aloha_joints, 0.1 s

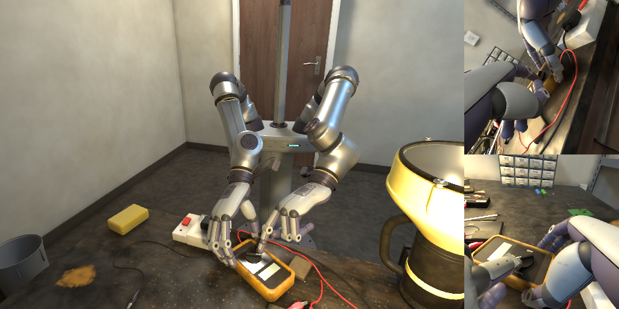R joints -11 74 66 -112 26 147, 808 -29 25, 36 36 -86, 82 -56 10, 69, tips 18 9 137, 27 96 138, 6 94 138, -15 91 134. L joints -8 70 49 26 18 -75, 777 70 24, 38 -1 -93, -62 74 -26, 0, tips 36 -86 104, 30 -125 132, 6 -27 84, -11 -25 77. Camera 1228 47 444, -89 -21 -40, -22 98 -2
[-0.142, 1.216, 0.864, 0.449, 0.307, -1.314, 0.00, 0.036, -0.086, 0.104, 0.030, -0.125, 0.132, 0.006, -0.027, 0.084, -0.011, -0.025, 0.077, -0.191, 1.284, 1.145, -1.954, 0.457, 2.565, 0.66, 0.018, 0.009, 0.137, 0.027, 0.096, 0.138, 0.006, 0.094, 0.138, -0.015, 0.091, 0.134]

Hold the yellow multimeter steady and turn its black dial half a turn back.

[-0.135, 1.236, 0.818, 0.423, 0.330, -1.289, 0.00, 0.036, -0.085, 0.104, 0.030, -0.123, 0.133, 0.005, -0.027, 0.084, -0.011, -0.025, 0.077, -0.189, 1.292, 1.143, -1.956, 0.459, 2.569, 0.52, 0.017, 0.039, 0.133, 0.026, 0.077, 0.137, 0.005, 0.083, 0.137, -0.015, 0.086, 0.133]
